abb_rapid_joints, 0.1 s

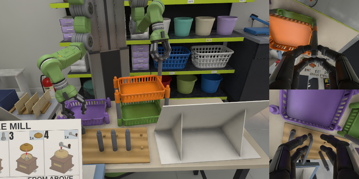R joints 35 -31 37 87 155 118 18, 329 -290 112, 10 25 -96, 0 97 25, 34, tips 18 -25 146, 18 25 146, -18 25 147, -18 -25 147. L joints -3 -48 27 142 137 124 48, 301 183 296, 37 -3 -93, 4 100 -1, 14, tips 18 15 145, 18 -15 145, -18 -4 141, -18 6 142. Torso joints 827. Base. Camera 1055 -283 613, -80 33 -50, 39 92 -3
T_ROB_R: MoveAbsJ [34.5,-31.2,36.8,86.9,155.3,117.9,17.8], vmax, fine, tool0;
T_ROB_R: g_MoveTo 34.1;
T_ROB_R: Set_thumb [18.1,-25.0,146.2];
T_ROB_R: Set_index [18.4,25.1,146.2];
T_ROB_R: Set_middle [-18.4,25.2,146.6];
T_ROB_R: Set_ring [-18.4,-25.0,146.8];
T_ROB_L: MoveAbsJ [-3.3,-48.1,27.1,142.1,137.3,123.6,48.3], vmax, fine, tool0;
T_ROB_L: g_MoveTo 14.2;
T_ROB_L: Set_thumb [18.5,15.0,145.3];
T_ROB_L: Set_index [18.4,-15.3,145.3];
T_ROB_L: Set_middle [-18.4,-3.7,141.2];
T_ROB_L: Set_ring [-18.4,5.9,141.8];
Set_torso [826.6];
Set_base [0.0,0.0,0.0];

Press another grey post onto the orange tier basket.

T_ROB_R: g_MoveTo 34.6;
T_ROB_R: Set_thumb [18.1,-25.0,146.7];
T_ROB_R: Set_index [18.4,26.0,146.3];
T_ROB_R: Set_middle [-18.4,25.8,146.7];
T_ROB_R: Set_ring [-18.4,-25.0,146.9];
T_ROB_L: MoveAbsJ [-3.4,-47.9,26.6,142.0,137.6,122.9,48.8], vmax, fine, tool0;
T_ROB_L: g_MoveTo 0.0;
T_ROB_L: Set_thumb [18.5,-14.2,128.8];
T_ROB_L: Set_index [18.4,24.8,120.4];
T_ROB_L: Set_middle [-18.4,23.8,122.7];
T_ROB_L: Set_ring [-18.4,-22.5,123.3];
Set_base [-0.1,-0.1,0.0];
